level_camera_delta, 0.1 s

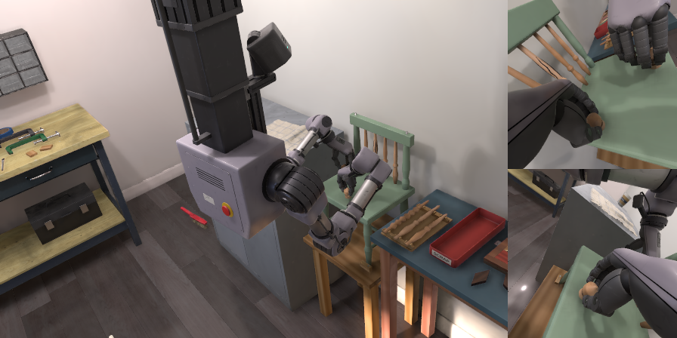R 196 1061 1414, 2 100 2, -43 -1 90, 21, tips 15 30 124, 22 66 125, 5 67 126, -12 61 122, -31 62 109. L 211 1064 1590, 1 100 1, -94 1 34, 22, tips 15 -30 124, 22 -66 126, 5 -67 125, -12 -61 121, -31 -62 109. Base. Camera 1110, -9 53 84, 99 16 0

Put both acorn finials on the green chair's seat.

R500517499499500502485t503519494i499489497m500492497r500500500l500500500 L500516500499500501485t503484495i499512497m500506498r500500500l500500500 B500500500
